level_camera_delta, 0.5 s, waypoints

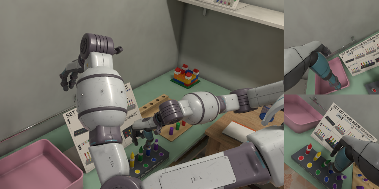R 46 906 993, 0 100 0, -84 0 55, 14, tips 21 34 153, 23 82 155, 9 54 83. L -192 585 908, 0 100 0, 77 0 -64, 119, tips 22 14 152, 30 -130 154, 6 -130 154. Base. Camera 1050, 3 54 84, 100 -6 0

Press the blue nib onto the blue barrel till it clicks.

R531492583499510500506t500496500i499504500m499500509 L500501500 B500500500
